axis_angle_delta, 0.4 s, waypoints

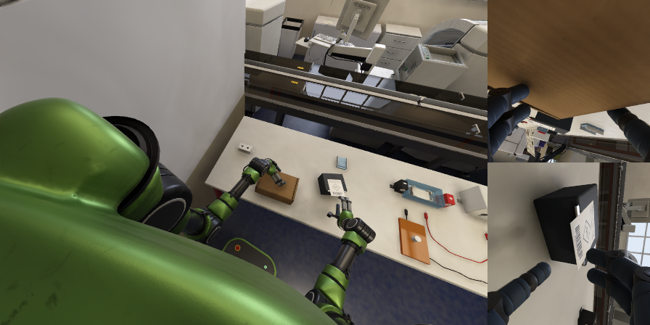R 583 -265 85, 88 21 -43, 41 14 90, 37, tips 0 -27 146, 12 26 147, -12 26 147. L 562 69 90, 24 -64 -73, 81 55 -21, 80, tips 0 49 146, 12 -49 147, -12 -48 147. Base. Camera 90 35 931, 45 27 -85, 52 -86 0

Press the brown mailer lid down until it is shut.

right position: 0.4 -0.3 -0.3; rotation: 0.76 0.26 -0.60 2.3; gripper: 3.7; thumb: 0.0 0.0 0.0; index: 0.0 0.0 0.0; middle: 0.0 0.0 0.1
left position: -0.1 -0.1 -0.6; rotation: 0.84 -0.52 0.17 1.1; gripper: 7.6; thumb: 0.0 0.0 0.0; index: 0.0 0.8 0.0; middle: 0.0 0.0 0.0
base: 0.0 0.0 0.0
